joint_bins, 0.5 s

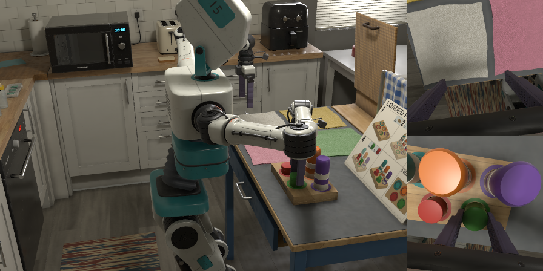R joints 102 54 -101 127 -85 85 -108, 354 -200 922, 0 1 -100, 1 -100 -1, 50. L joints -1 109 16 128 114 -89 41, 310 349 1020, 0 0 -100, 0 -100 0, 128. Torso joints 345. Base. Camera -201 -1597 1776, 14 90 -42, 98 -17 -3

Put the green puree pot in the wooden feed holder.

124 127 126 128 122 125 130 88 127 129 129 128 128 129 128 255 128 128 128 128
